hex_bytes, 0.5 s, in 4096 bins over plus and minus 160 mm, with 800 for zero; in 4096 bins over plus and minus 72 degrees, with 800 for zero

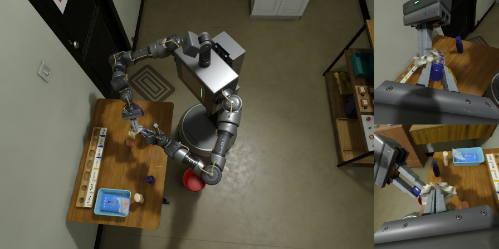R -382 1348 515, 16 64 -75, -98 0 -21, 2. L -327 1358 497, -70 51 50, 71 57 41, 27. Base. Camera 2344, -5 93 37, 100 5 0

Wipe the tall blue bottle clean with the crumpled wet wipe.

5DB9A8791800800800FEF8058028028058007E8DCE800800800
